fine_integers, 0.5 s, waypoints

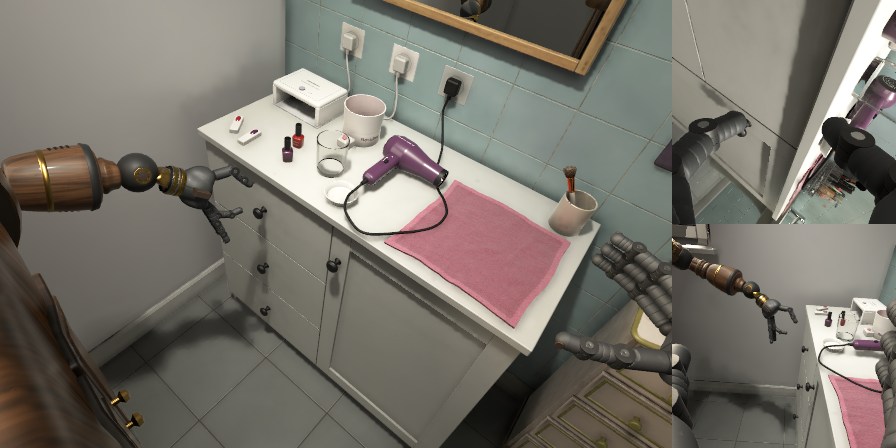R 608 -204 1125, -15 99 1, 98 15 14, 126, tips 0 -75 145, 23 74 147, 0 74 147, -23 74 147. L 549 458 826, 81 -26 -53, 58 13 81, 51, tips 0 35 145, 23 -103 129, 0 -33 146, -23 -103 129. Camera 174 -181 1503, 52 47 -72, 73 -68 9
60846,-20397,112482,-10110,-13647,-12044,12610,0,-7533,14508,2303,7370,14671,0,7369,14671,-2303,7369,14672,54864,45816,82593,15471,15447,5567,5113,0,3541,14453,2303,-10261,12922,0,-3341,14626,-2303,-10261,12922

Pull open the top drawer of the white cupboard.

60867,-20365,112483,-10111,-13648,-12047,12610,0,-7528,14510,2303,7360,14675,0,7360,14675,-2303,7360,14675,57043,50858,77085,9771,16933,7760,5147,0,3561,14460,2303,-10261,12940,0,-3378,14631,-2303,-10261,12940
